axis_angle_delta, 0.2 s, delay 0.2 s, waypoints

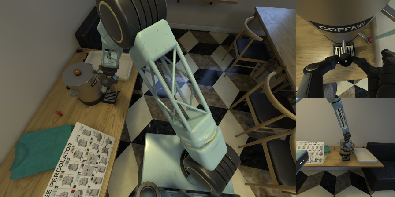R 533 554 145, 10 33 -94, 97 -22 2, 32, tips 0 -29 175, 30 110 168, 0 26 177, -30 111 168. Base. Camera 7 209 925, 50 4 -86, 8 -100 0

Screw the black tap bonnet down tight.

position: -0.2 0.0 0.0; rotation: -0.02 -0.02 -1.00 17.9; gripper: 1.8; thumb: 0.0 2.5 -1.0; index: 0.0 -1.3 0.7; middle: 0.0 -3.8 -1.7; ring: 0.0 -1.3 0.8
base: 0.0 0.0 -0.1
